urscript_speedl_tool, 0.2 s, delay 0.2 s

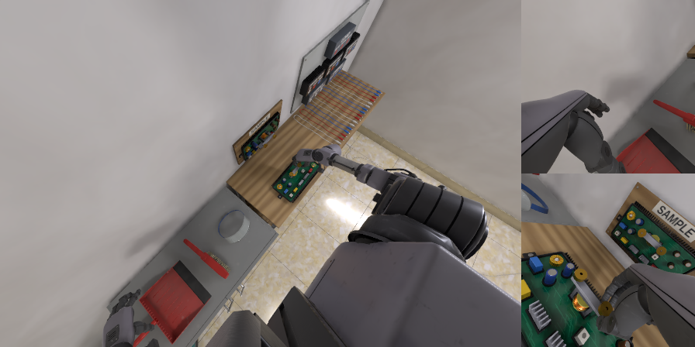R 222 907 405, 0 100 0, -93 0 37, 23, tips 15 28 125, 22 66 125, 5 65 126, -11 40 66, -27 38 59. L -385 691 -212, -9 100 -1, 63 5 -78, 96, tips 15 12 123, 26 -105 124, 5 -106 125, -16 -106 122, -40 -102 103. Base. Camera 1805, 0 93 36, 100 0 0

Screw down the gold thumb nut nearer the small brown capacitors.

speedl(in_tool([-0.003, -0.001, 0.004, 0.01, 0.01, 1.23]), a=5) # right
rq_move(243) # right
set_thumb([0.004, 0.028, -0.004]) # right
set_index([0.004, 0.006, -0.004]) # right
set_middle([0.000, 0.009, -0.003]) # right
set_ring([0.000, 0.000, 0.000]) # right
set_little([0.000, 0.000, 0.000]) # right
speedl(in_tool([0.000, 0.000, 0.000, 0.00, 0.00, 0.00]), a=5) # left
rq_move(0) # left
set_thumb([0.000, 0.000, 0.000]) # left
set_index([0.000, 0.000, 0.000]) # left
set_middle([0.000, 0.000, 0.000]) # left
set_ring([0.000, 0.000, 0.000]) # left
set_little([0.000, 0.000, 0.000]) # left
set_base([0.000, 0.000, 0.00])
